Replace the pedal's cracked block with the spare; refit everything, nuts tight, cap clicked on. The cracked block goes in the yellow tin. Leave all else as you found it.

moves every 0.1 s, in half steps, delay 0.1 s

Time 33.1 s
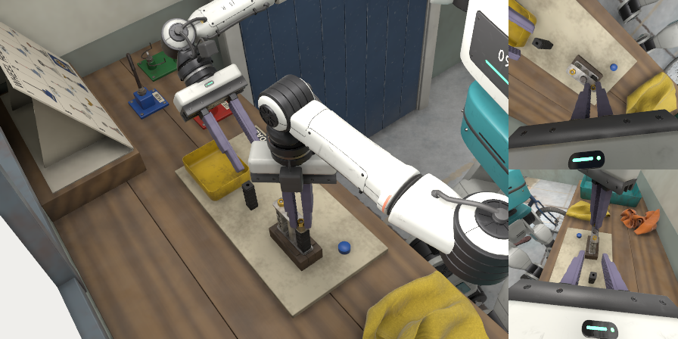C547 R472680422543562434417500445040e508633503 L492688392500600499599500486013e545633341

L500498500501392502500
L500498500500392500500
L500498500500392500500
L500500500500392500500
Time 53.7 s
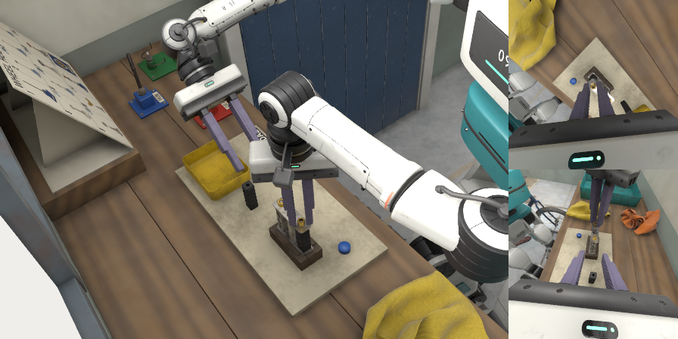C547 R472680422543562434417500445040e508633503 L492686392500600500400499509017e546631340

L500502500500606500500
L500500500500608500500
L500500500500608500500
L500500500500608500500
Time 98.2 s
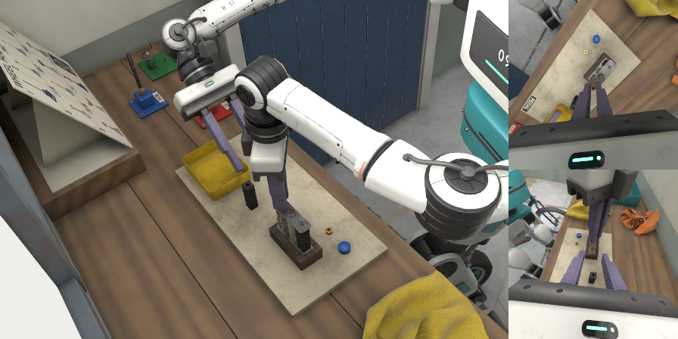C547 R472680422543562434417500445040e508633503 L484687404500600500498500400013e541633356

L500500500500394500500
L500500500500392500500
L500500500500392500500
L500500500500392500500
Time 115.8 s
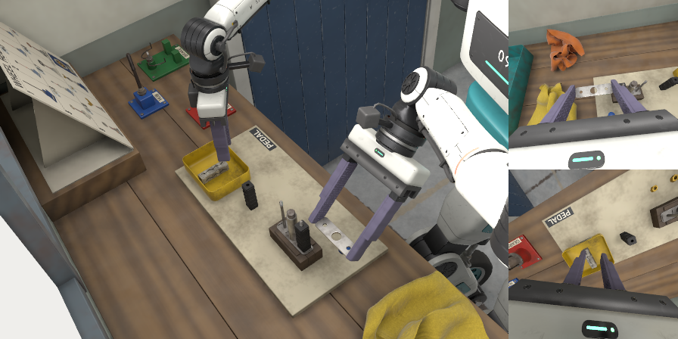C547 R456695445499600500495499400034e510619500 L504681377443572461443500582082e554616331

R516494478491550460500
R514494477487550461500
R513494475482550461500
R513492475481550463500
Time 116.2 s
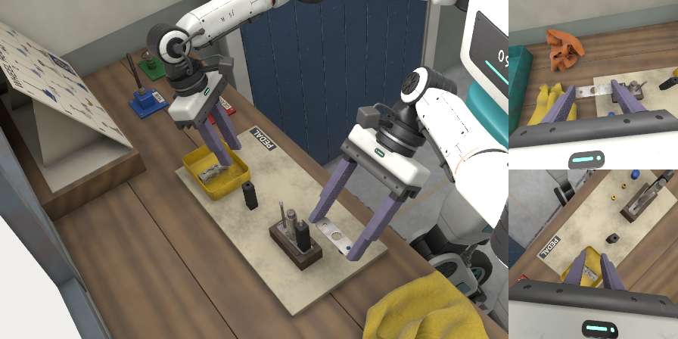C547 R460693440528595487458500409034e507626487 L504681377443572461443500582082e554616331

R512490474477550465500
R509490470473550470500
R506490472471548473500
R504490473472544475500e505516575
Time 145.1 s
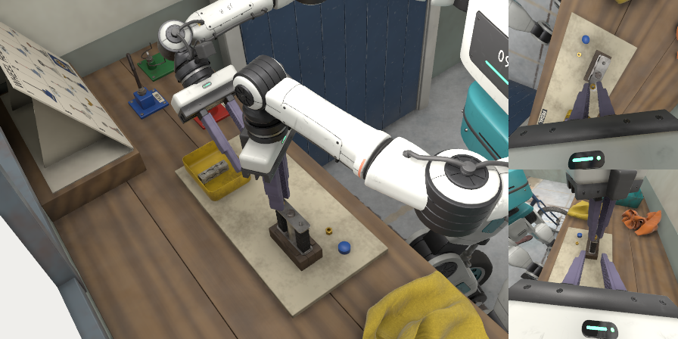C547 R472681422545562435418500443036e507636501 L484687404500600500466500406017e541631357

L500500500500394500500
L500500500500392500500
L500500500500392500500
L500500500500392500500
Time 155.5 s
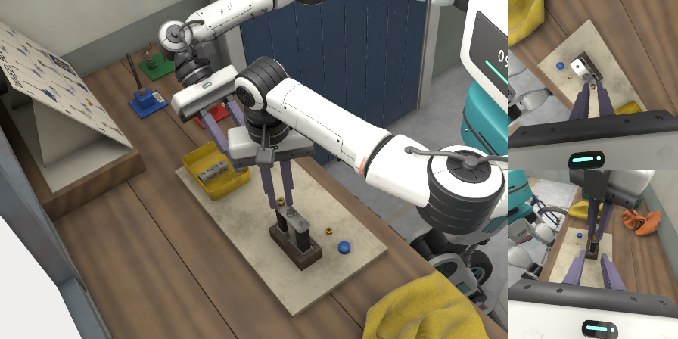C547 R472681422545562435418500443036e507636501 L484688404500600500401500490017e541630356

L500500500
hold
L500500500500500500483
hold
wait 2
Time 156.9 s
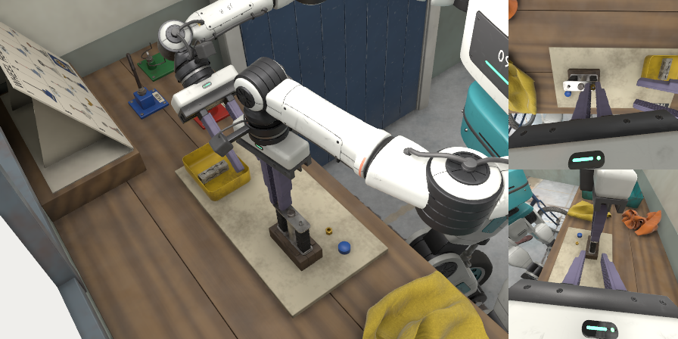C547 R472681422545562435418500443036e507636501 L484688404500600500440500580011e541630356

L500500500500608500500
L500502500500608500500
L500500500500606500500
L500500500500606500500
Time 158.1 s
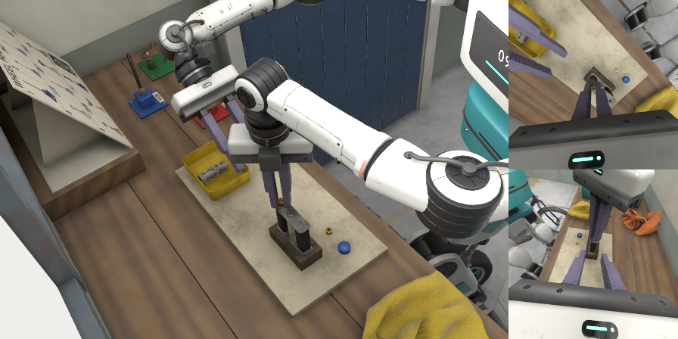C547 R472681422545562435418500443036e507636501 L484688404500600500598500480011e541631356

L500502500500606500500
L500502500500606500500
L500502500500608500500
L500502500500608500500
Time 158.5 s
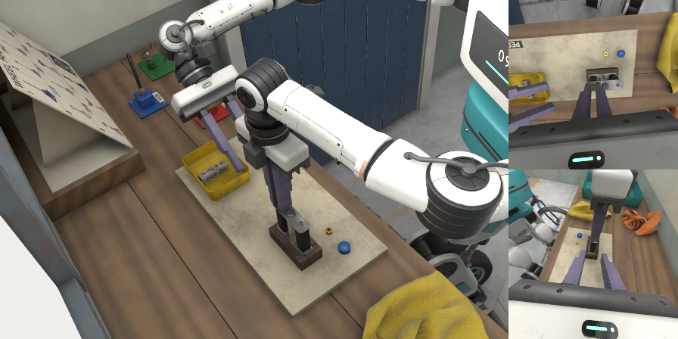C547 R472681422545562435418500443036e507636501 L484688404500600500553500415011e541632356

L500502500500608500500
L498502501500608500500
L498502501500600500500
L498502501500562500500
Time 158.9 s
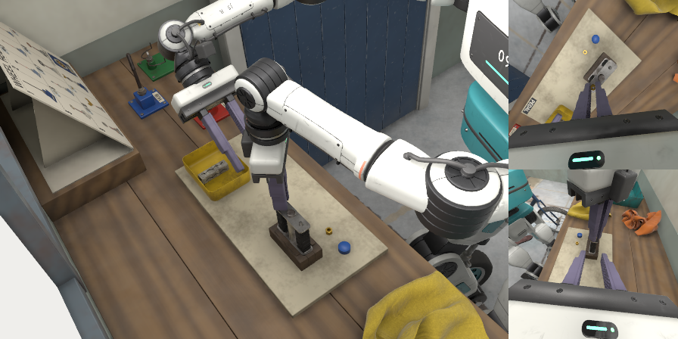C547 R472681422545562435418500443036e507636501 L484688404500600500485500401011e541632356

L500502500500522500500
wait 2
L498502501500500500510
L498502501500500500506
hold
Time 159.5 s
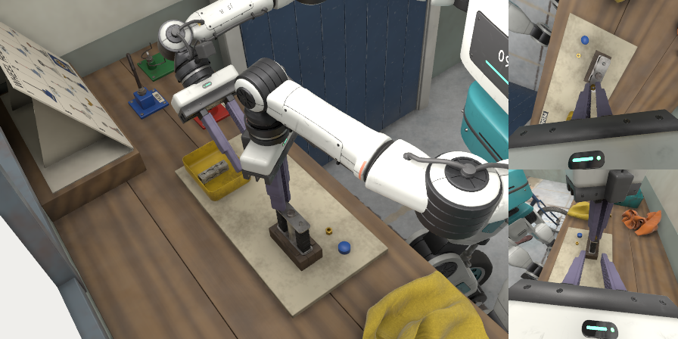C547 R472680422545562435418500443036e507636501 L484688404500600500458500409011e541632356

hold
L500500500
hold
L500494500
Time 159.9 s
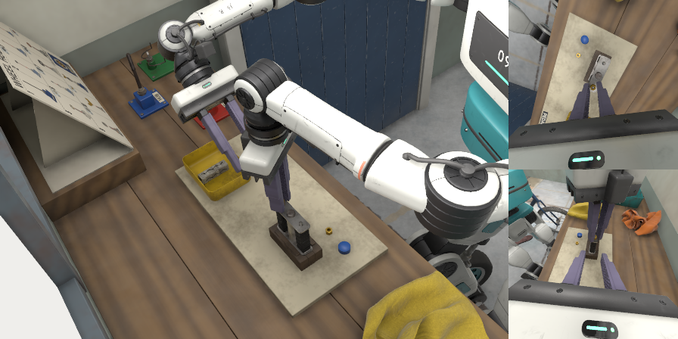C547 R472681422545562435418500443036e507636501 L484689404500600500459500409017e541632356

L500488500
L500488500500476500500
L500492500500432500500
L500498500500402500500
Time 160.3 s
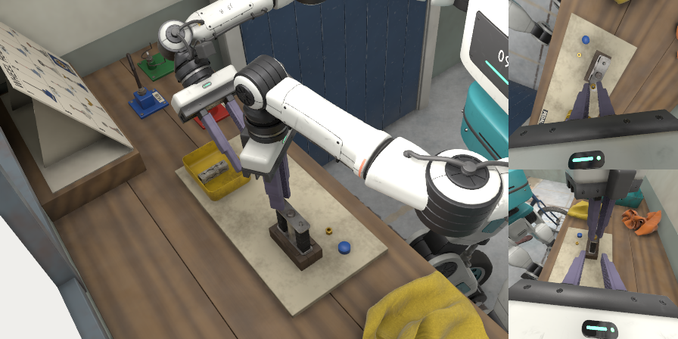C547 R472681422545562435418500443036e507636501 L484687404500600500465500406017e541631357

L500500500500394500500
L500500500500394500500
L500500500500392500500
L500500500500392500500
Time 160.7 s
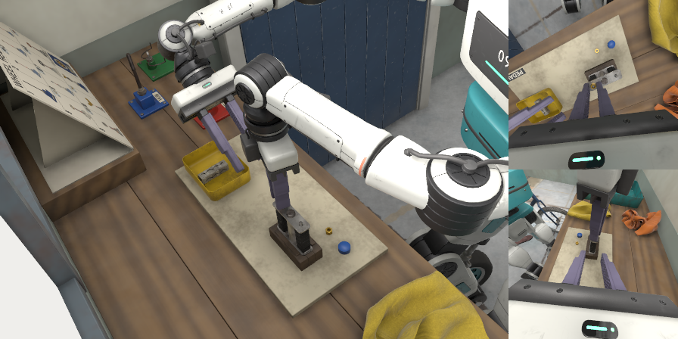C547 R472681422545562435418500443036e507636501 L484686404500600500539500408017e541631357

L500500500500394500500
L500500500500394500500
L500500500500392500500
L500500500500392500500
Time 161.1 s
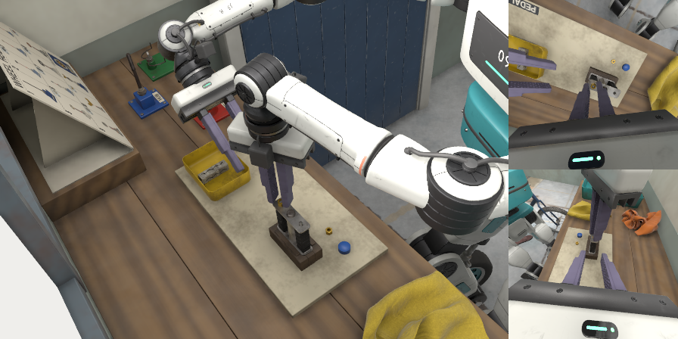C547 R472681422545562435418500443036e507636501 L484686404500600500593500465017e541630357

L500500500500392500500
L500500500500394500500
L500500500500394500500
L500500500500392500500
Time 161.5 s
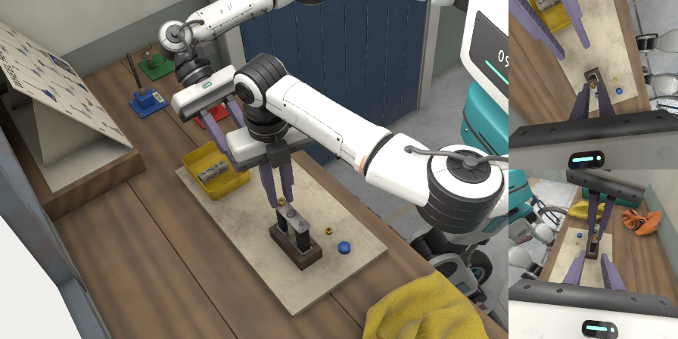C547 R472681422545562435418500443036e507636501 L484686404500600500590500543017e541630357

L500500500500392500500
L500500500500394500500
L500500500500394500500e501506497
L500500500500392500500
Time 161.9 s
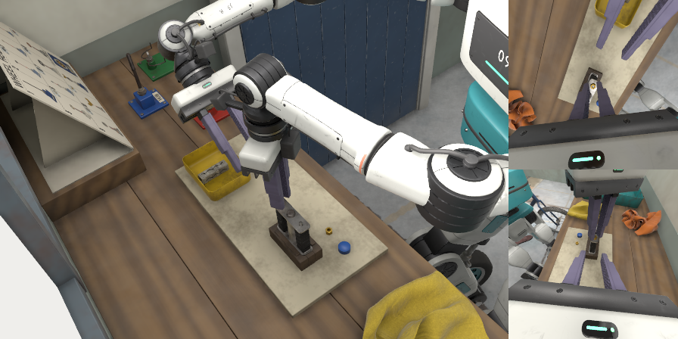C547 R472681422545562435418500443036e507636501 L484686404501600500532500595017e541629357

L500502500500392500500
L500500500498392501500
L500500500498392501500
L500500500500394500500
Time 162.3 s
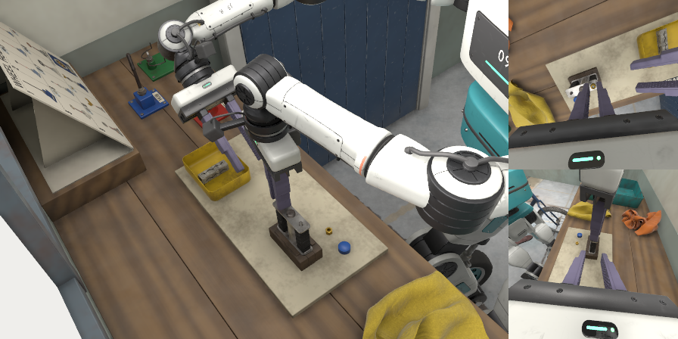C547 R472681422545562435418500443036e507635501 L484686404500600500453500588017e541630356

L500500500500394500500
L500500500500392500500
L500500500500392500500
L500504500500418500500
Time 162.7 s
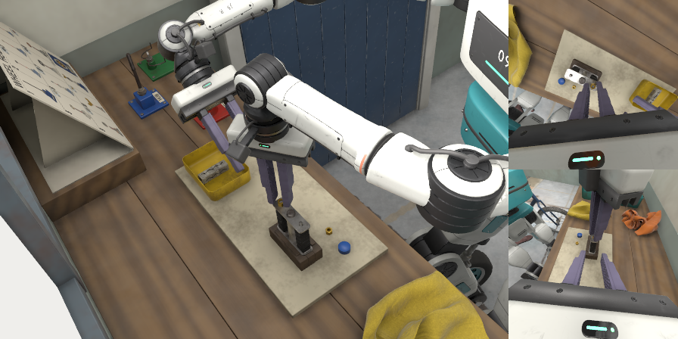C547 R472681422545562435418500443036e507635501 L484687404500600500404500527017e541629356

L500510500500460500500
L500512500
hold
hold
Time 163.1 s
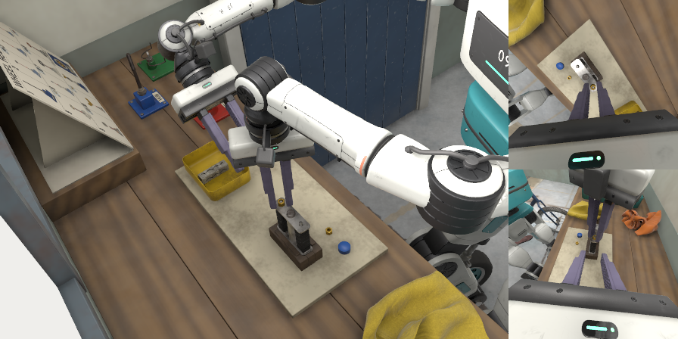C547 R472681422545562435418500443036e507635501 L484688404500600500401500490017e541630356

hold
L500500500500500500483
hold
hold
hold
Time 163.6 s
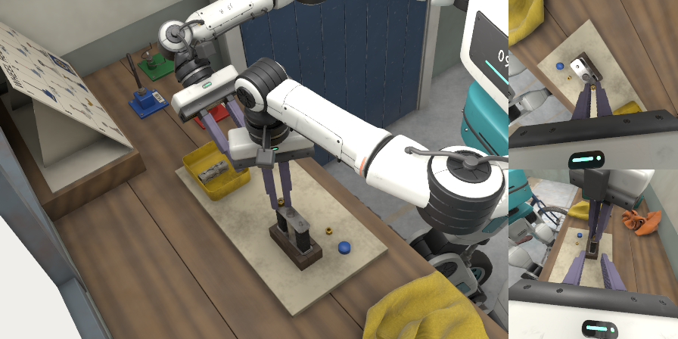C547 R472681422545562435418500443036e507635501 L484688404500600500401500490011e541630356

hold
hold
L500500500500524500500
L500500500500568500500
L500500500500598500500
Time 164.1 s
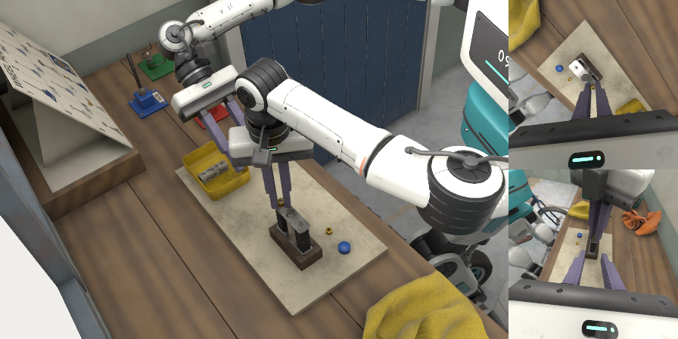C547 R472681422545562435418500443036e507635501 L484688404500600500400500504011e541630356

L500500500500608500500
L500500500500608500500
L500500500500608500500
L500500500500610500500
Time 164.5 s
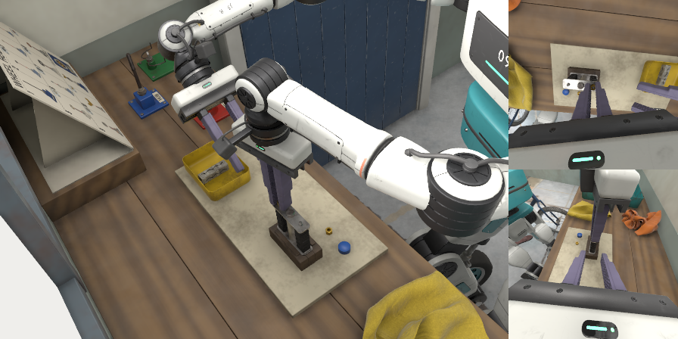C547 R472681422545562435418500443036e507635501 L484688404500600500433500574011e541630356

L500500500500610500500
L500500500500608500500
L500500500500608500500
L500500500500608500500
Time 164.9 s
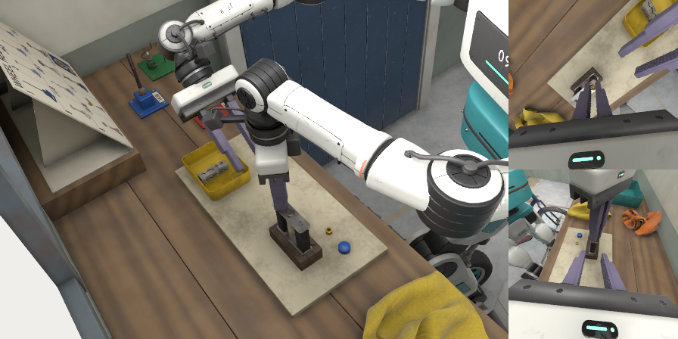C547 R472681422545562435418500443036e507635501 L484688404500600501509500600011e541631356

L500500500500610500500
L500500500498610501500
L498500501498608501500
L498500501500608500500
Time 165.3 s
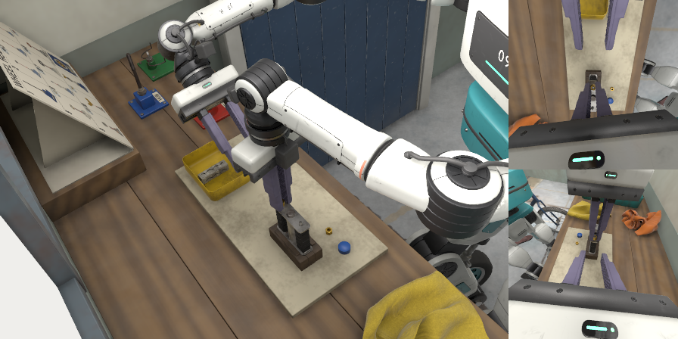C547 R472681422545562435418500443036e507635501 L484688404500600500579500562011e541631356

L498500501500610500500
L500500500500610500500
L500500500500608500500
L500500500500608500500
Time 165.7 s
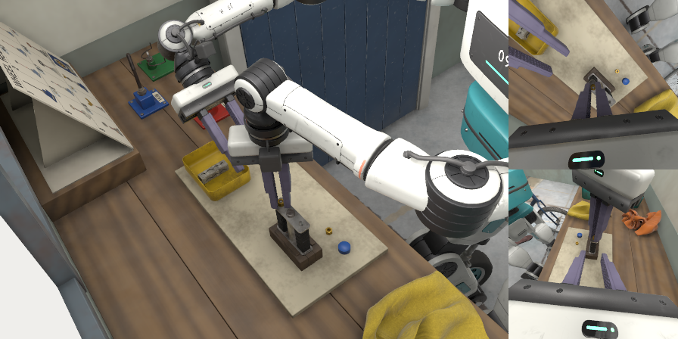C547 R472681422545562435418500443036e507635501 L484688404500600500599500485011e541631356

L500500500500610500500
L500500500500610500500
L498500501500608500500
L497500499500598500500
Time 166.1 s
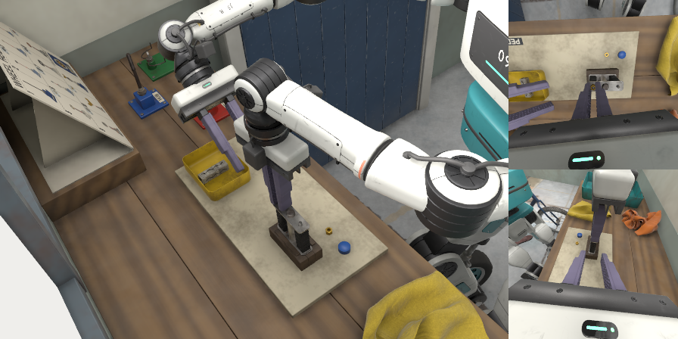C547 R472681422545562435418500443036e507635501 L484688404501600500557500418011e541632356

L500502500499580503500
L500502500499560503500
L500502500500542500500
L499500498499524498500
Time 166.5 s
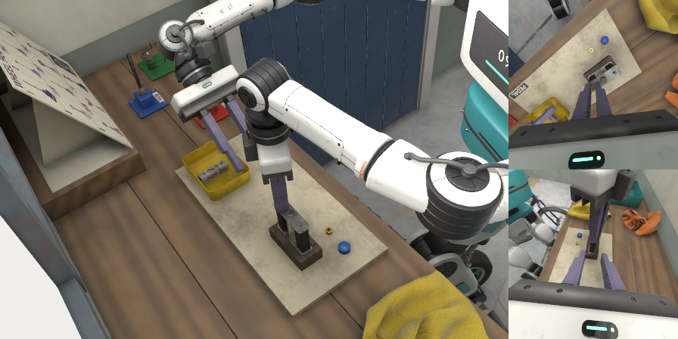C547 R472680422545562435418500443036e507635501 L484688404499600500506500400011e541632356

L500500500500510500500
hold
hold
L500502500500520500500
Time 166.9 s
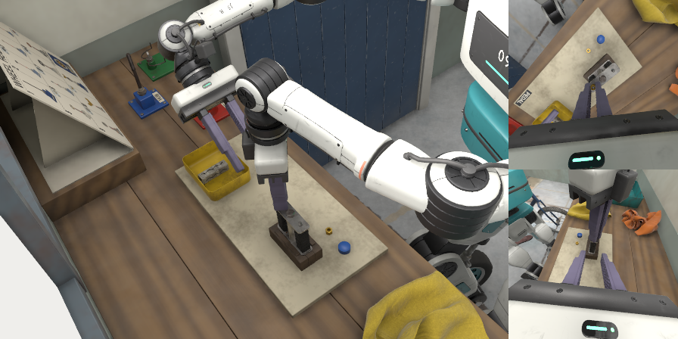C547 R472681422545562435418500443036e507635501 L484688404500600500499500400011e541632356

L500502500500540500500
L500502500500552500500
L499500498500554500500
L499500498500546500500
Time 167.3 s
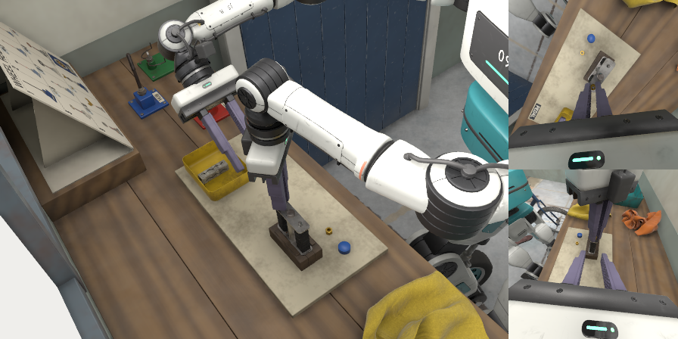C547 R472681422545562435418500443036e507635501 L484689404500600500469500405011e541632356

L499502498500532500500
L500502500498518501500
hold
hold
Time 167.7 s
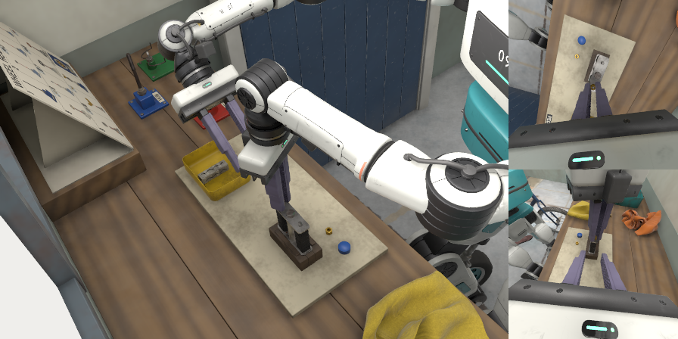C547 R472680422545562435418500443036e507635501 L484689404500600500451500413011e541632356

hold
L499500498500500500510
L499500498500500500506
hold
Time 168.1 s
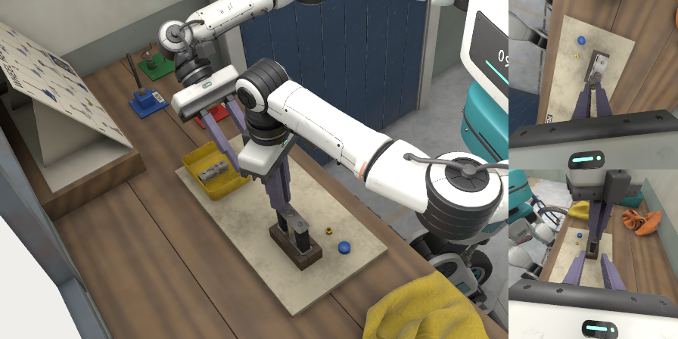C547 R472681422545562435418500443036e507635501 L484689404500600500450500413011e541632356

hold
hold
hold
L501496502
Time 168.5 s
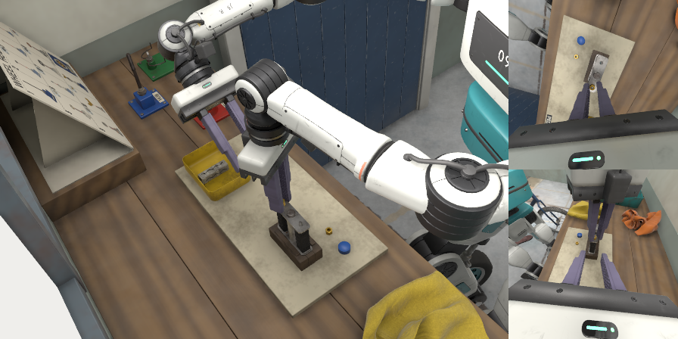C547 R472681422545562435418500443036e507635501 L484689404500600500451500413017e541632356

L500488500
L500486500500480500500
L500492500500442500500
L500498500500416500500
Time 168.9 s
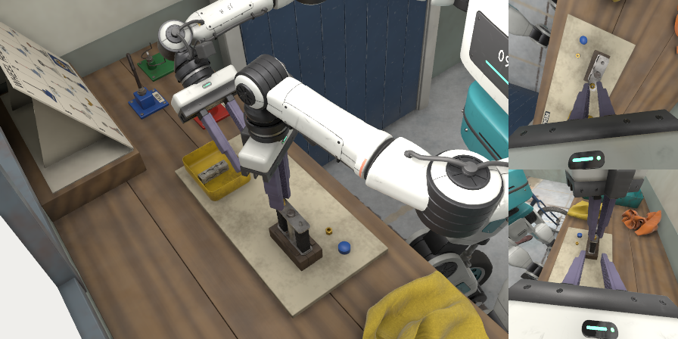C547 R472681422545562435418500443036e507635501 L484687404499600500461500408017e541631356

L500500500500408500500
L500500500500408500500
L500500500500408500500
L500500500500408500500
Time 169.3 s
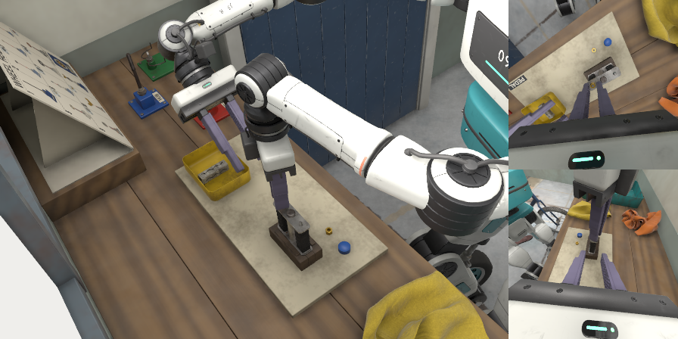C547 R472681422545562435418500443036e507635501 L484686404499600500528500404017e541631356

L500500500502406499500
L500500500502406499500
L500500500500408500500
L501500502500408500500
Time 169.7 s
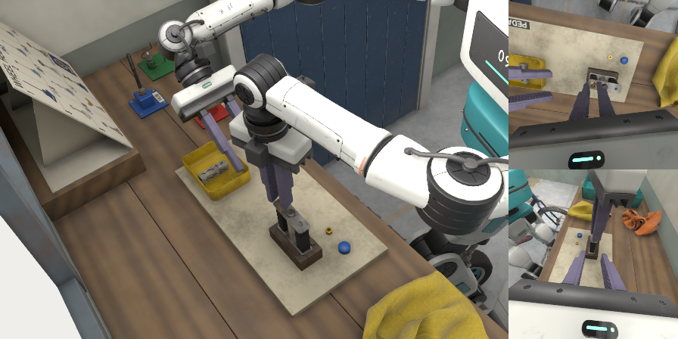C547 R472681422545562435418500443036e507635501 L484686404500600500584500445017e541630357

L501500502500408500500
L500506500500428500500
L500512500500464500500
L500514500
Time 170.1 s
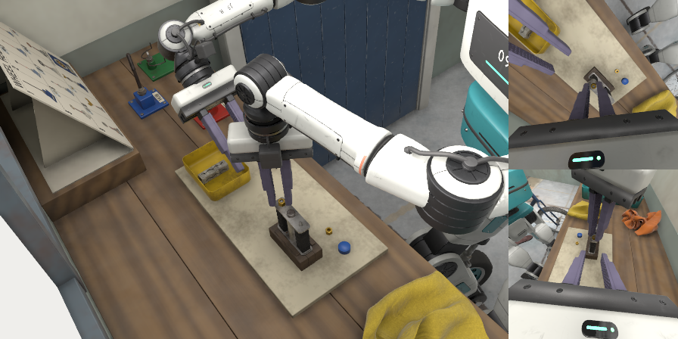C547 R472681422545562435418500443036e507635501 L484687404500600500600500500017e541630357

hold
hold
hold
L500498500500502500483
hold
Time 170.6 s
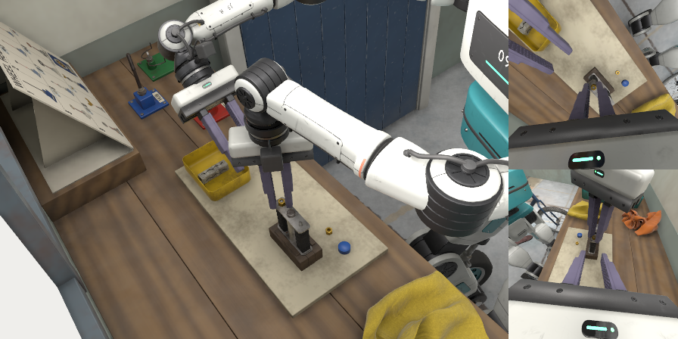C547 R472681422545562435418500443036e507635501 L484689404500600500600500501017e541631356

hold
hold
hold
hold
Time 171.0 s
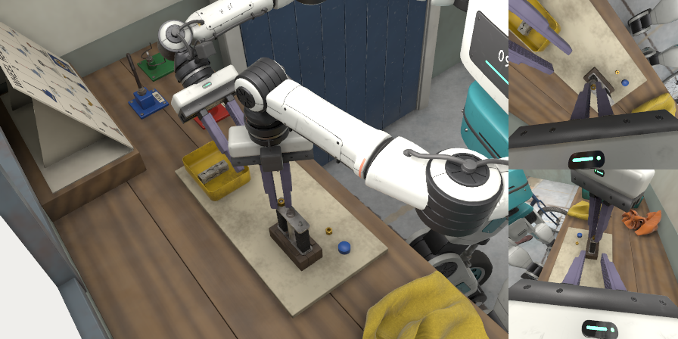C547 R472681422545562435418500443036e507635501 L484688404500600500600500500012e541631356

L498500501500512500500
L498502501500538500500
L498500501501556502500
L500502500501562502500
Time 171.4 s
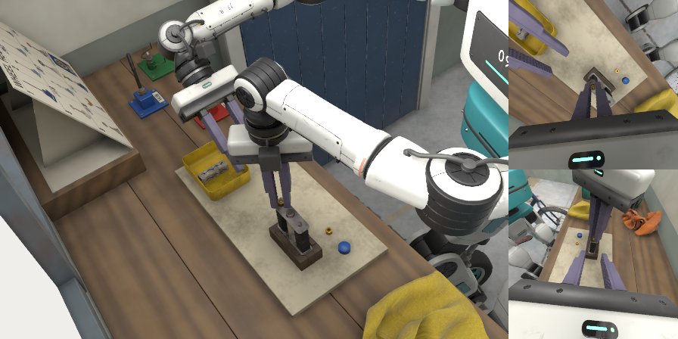C547 R472680422545562435418500443036e507635501 L484688404500600500599500488012e541631357

L500500500500554500500
L499500498500542500500
L500502500500526500500
L500502500500512500500
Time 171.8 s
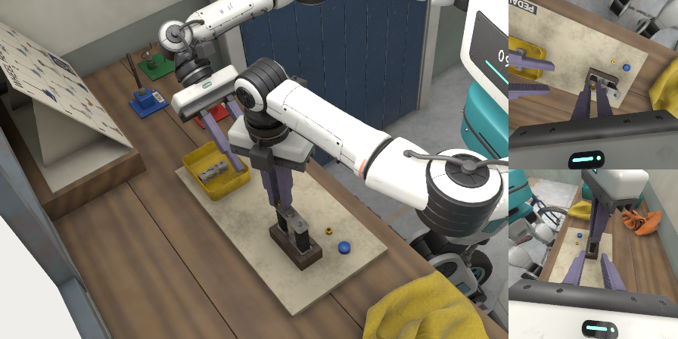C547 R472681422545562435418500443036e507635501 L484688404500600500588500452013e541631356

hold
hold
L500500500500500500510
L500500500500500500506
